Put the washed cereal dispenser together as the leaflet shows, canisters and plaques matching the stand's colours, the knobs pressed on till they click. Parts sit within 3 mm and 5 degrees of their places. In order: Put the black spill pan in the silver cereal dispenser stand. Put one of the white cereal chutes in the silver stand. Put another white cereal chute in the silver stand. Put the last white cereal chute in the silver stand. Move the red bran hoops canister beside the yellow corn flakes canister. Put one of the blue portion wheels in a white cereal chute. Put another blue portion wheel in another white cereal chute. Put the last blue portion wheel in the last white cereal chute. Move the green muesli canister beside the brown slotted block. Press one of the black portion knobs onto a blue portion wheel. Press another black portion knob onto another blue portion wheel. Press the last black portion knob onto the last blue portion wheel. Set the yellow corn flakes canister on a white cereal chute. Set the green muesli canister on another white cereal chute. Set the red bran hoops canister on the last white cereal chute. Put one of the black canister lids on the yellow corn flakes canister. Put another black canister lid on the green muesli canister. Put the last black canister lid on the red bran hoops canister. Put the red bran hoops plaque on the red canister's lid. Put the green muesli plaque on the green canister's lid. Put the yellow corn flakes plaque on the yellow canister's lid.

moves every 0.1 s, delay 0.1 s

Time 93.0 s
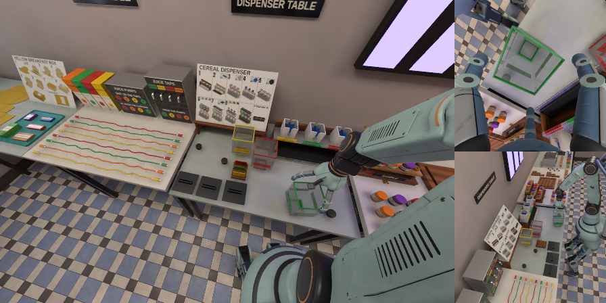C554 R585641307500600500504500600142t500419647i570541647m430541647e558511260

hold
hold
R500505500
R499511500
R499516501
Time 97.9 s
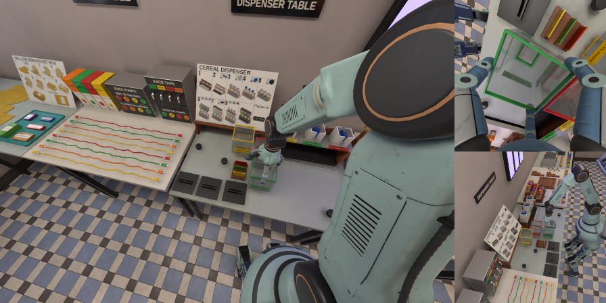C554 R542650335501600500524500597123t500431648i560535647m440534647e548519282

R500502500
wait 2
Rt500505501i493496502m508496502
R500499500t500499500i500500501m500500501
R500498500t500498500i502501500m498501500
Rt500496500i503502500m497502500
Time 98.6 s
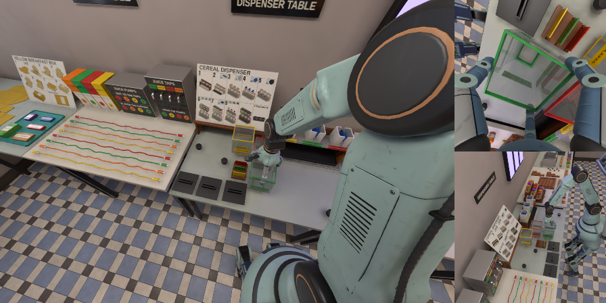C554 R542652335501600500524500597125t500430648i561536648m438535647e548520283

Rt500492500i506504500m494504500
R500499501t500493499i505503499m494504499
R500492500m497502499
R500484500
R500481500i501500500
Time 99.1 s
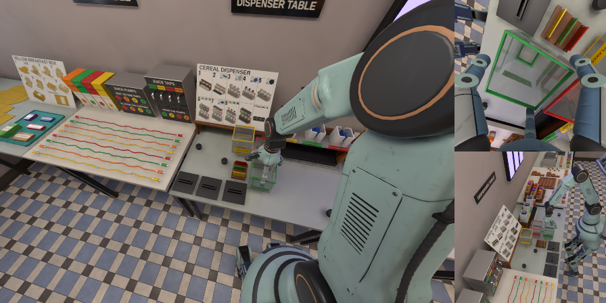C554 R542650335501600500524499597141t500421647i567539647m432539647e549519281

R500482500
R500490500
hold
R500500500
hold
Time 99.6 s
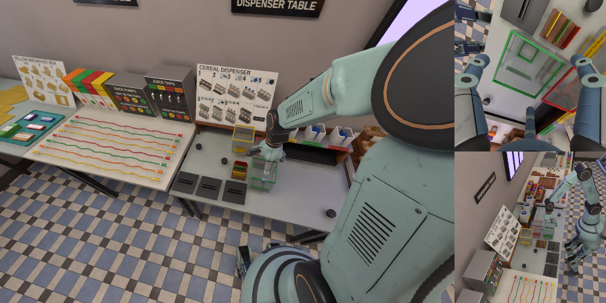C554 R542643335501600500524500597142t500421647i568539647m432539647e549517277

R499499500t500506500i495498500m505497500
R493496502500499500500t500513500i490494500m511494500
R484494506500498500500i491495500m510494500
R469496514500494499500t500508500i491495500m510495500
R456500521501489499500t500505500i491495500m510494500
R447504526501481498500t500504500i491495500m510494500
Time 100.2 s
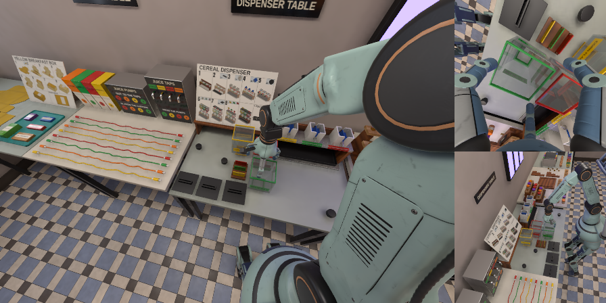C554 R534641339501600500519499598116t500434647i558533647m443533647e546518278

R440507528501473498500t500505500i491495500m510494500
R439509528502469498500t500507500i491495500m510494500
R439510528502468499500t500508500i491495500m510494500
R441511528502468499500t500509500i491494500m510494500
R441513529503467499500t500509500i490494500m510495500
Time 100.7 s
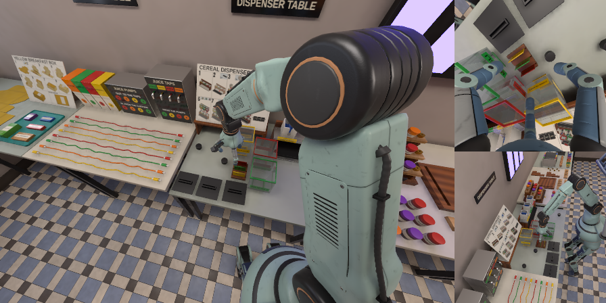C554 R503645353505600504471498596087t500444647i544525647m459523647e532528291

R442515530503468500500t500508500i490494500m505498500
R444518532503468500500t500511500i495497500m504498500
R447522535504467500500t500512500i496498500
R453525536504468501500t500502500i495497499m505497499
R462529537503472501500t500505498i490494497m509494497
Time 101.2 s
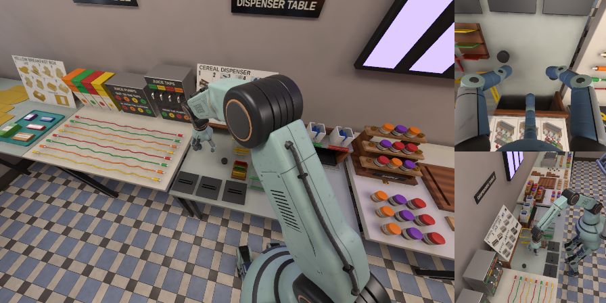C554 R471654371502599511420495560061t500459647i533519647m468519647e514548303

R471532536503476501500t500503499i497498499m502498499
R482534534503483502500t500508499i495497499m505497499
R491534532502488502500t500501501i505503501m495503502
R498527525501494501500
R502519517
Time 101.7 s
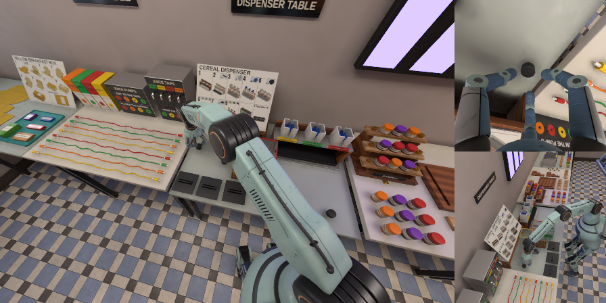C554 R456671389496599514403493524047t500466646i526515646m473515645e505578314

R502510508
R501503503
R500499501501499500500
hold
R500500500
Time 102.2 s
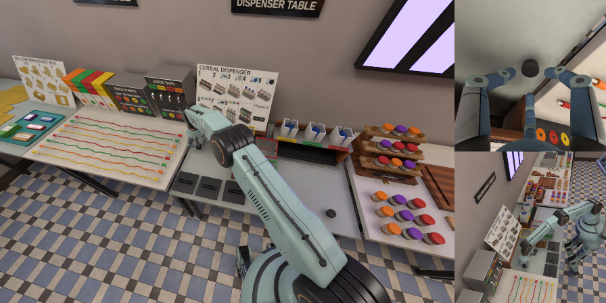C554 R456676394496599515403492522056t500464647i531518646m469518647e505586316

hold
R500501500
R500505500
R500510500500501500500
R501516500
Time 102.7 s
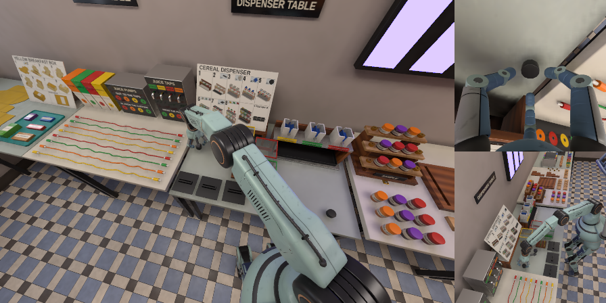C554 R456678394496599515403492522056t500464647i531518646m469518647e505587316

R501519500
R500518499
R500512500500500501500
R500506500
hold
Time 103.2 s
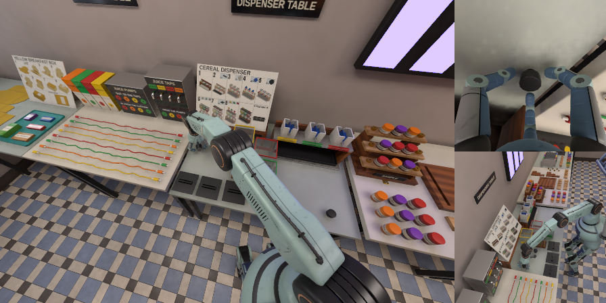C554 R457686393495599515403492523056t500464647i531518646m469518647e505592316

R500500500
hold
Rt500505500i496498500m505497500
R500500500
R499501499t500505500i496498500m505497500
R499502499500500499500t500505500i496498500m505497500
Rt500505500i496498500m505497500
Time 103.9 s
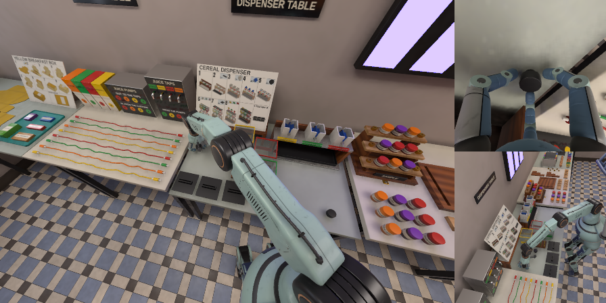C554 R456686393495599515403492523046t500469647i527516646m473515647e504593317

R500501500t500505500i496498500m505497500
Rt500505500i496498500m505497500
Rt500505500i496498500m505497500
R500501500t500500499i499499500m501500499
Rt500508496i490494495m512493494
